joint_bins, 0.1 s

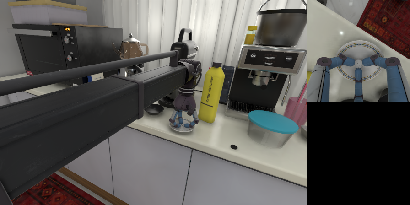R joints 7 201 205 0 -90 -97, 880 -103 786, 0 0 -100, 0 100 0, 20, tips 0 -19 132, 16 9 132, -15 8 132. Torso joints 540. Camera 303 -246 1154, 82 40 -41, 45 -89 4

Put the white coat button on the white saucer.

128 128 128 128 128 128 42 128 128 128 128 128 128 128 128 128 128
